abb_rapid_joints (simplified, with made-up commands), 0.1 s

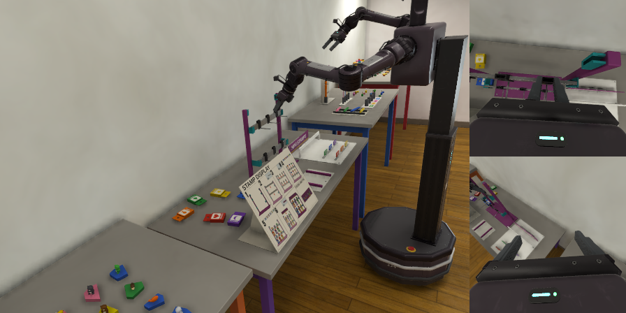R joints 116 60 -94 90 -59 23 83, 628 -222 582, 51 54 -66, 75 -66 4, 110. L joints 49 69 -41 91 -65 -25 103, 607 435 346, 57 7 -82, 13 -99 0, 23. Torso joints 846. Base. Camera -366 1824 800, 64 -66 -39, -75 -65 -11
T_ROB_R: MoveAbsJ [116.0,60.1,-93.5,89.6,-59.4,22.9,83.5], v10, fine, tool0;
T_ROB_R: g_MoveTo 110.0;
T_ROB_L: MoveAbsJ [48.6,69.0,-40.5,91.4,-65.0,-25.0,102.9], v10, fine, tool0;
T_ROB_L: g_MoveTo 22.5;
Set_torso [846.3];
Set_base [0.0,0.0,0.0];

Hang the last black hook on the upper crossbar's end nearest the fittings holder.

T_ROB_L: MoveAbsJ [48.2,68.9,-40.7,91.2,-64.2,-25.1,102.5], v40, fine, tool0;
T_ROB_L: g_MoveTo 0.1;
Set_base [0.1,0.0,0.0];
